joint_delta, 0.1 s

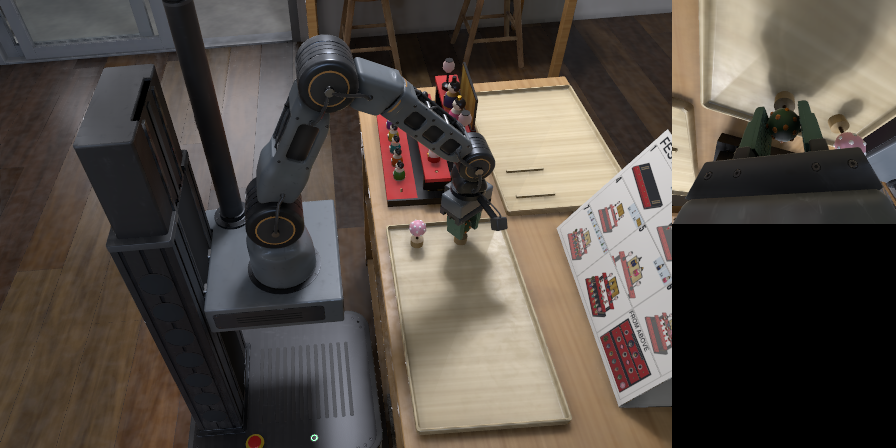R joints -3 16 118 0 45 58, 447 19 53, 0 0 -100, -82 -57 0, 35. Torso joints 349. Base. Camera 175 -831 962, 0 70 -72, 100 -6 -6

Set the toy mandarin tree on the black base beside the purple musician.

R498491499500511502495 B500500500
